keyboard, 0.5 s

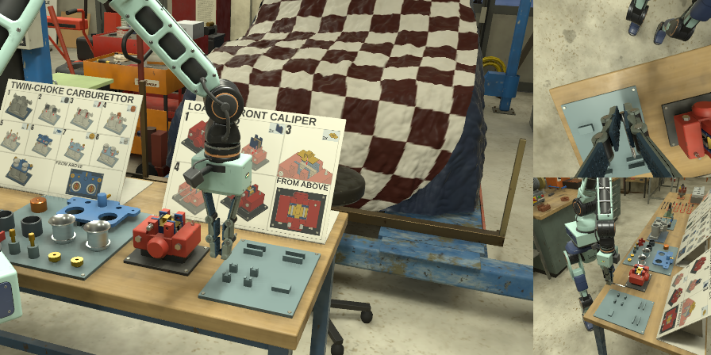R -63 524 953, 0 100 0, -96 0 29, 9. Base. Camera 627, 2 37 93, 100 -4 0

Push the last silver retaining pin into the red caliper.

> a108 f4 x9
